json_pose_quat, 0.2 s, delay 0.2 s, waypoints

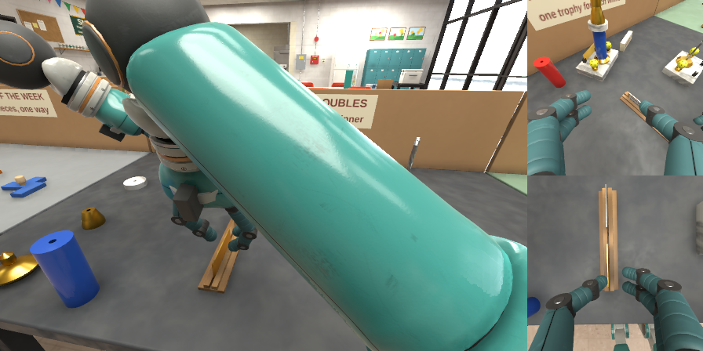R 420 107 842, 32 1 -95, 2 -100 0, 20, tips 0 -19 145, 12 18 147, -12 17 146. L 563 216 915, 53 -57 -63, -74 -68 0, 67, tips 0 43 145, 12 -42 147, -12 -41 147. Base. Head 9 26. Camera 198 15 1048, 89 14 -44, 16 -99 0
{"right": {"position": [0.420, 0.107, 0.842], "rotation": [0.001, -0.987, -0.009, -0.160], "gripper": 0.020, "thumb": [0.000, -0.019, 0.145], "index": [0.012, 0.018, 0.147], "middle": [-0.012, 0.017, 0.146]}, "left": {"position": [0.563, 0.216, 0.915], "rotation": [0.170, 0.827, -0.365, 0.393], "gripper": 0.067, "thumb": [0.000, 0.043, 0.145], "index": [0.012, -0.042, 0.147], "middle": [-0.012, -0.041, 0.147]}, "base": [0.000, 0.000, 0.000], "head": [0.156, 0.455]}

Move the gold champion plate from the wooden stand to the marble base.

{"right": {"position": [0.417, 0.122, 0.841], "rotation": [-0.001, -0.989, 0.004, -0.146], "gripper": 0.021, "index": [0.012, 0.019, 0.146], "middle": [-0.012, 0.018, 0.146]}, "left": {"position": [0.563, 0.216, 0.916], "rotation": [0.170, 0.826, -0.365, 0.393], "gripper": 0.068, "middle": [-0.012, -0.042, 0.147]}, "base": [0.000, -0.001, 0.000], "head": [0.158, 0.453]}
